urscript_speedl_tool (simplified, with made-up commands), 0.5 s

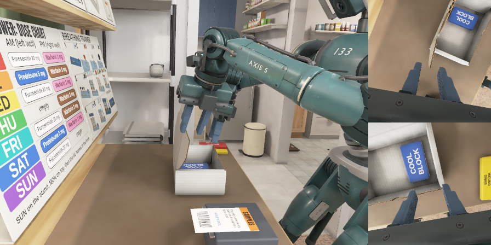R 106 268 889, -21 98 0, -4 0 100, 47. L 24 174 645, -24 92 31, 95 16 26, 31. Base. Camera 387, 1 24 97, 100 -3 0

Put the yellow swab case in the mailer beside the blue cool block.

right: speedl(in_tool([-0.074, 0.228, 0.025, -0.02, -0.01, 0.15]), a=5)
right: rq_move(162)
left: speedl(in_tool([0.000, 0.000, 0.000, 0.00, 0.00, 0.00]), a=5)
left: rq_move(184)
set_base([0.000, 0.000, 0.000])
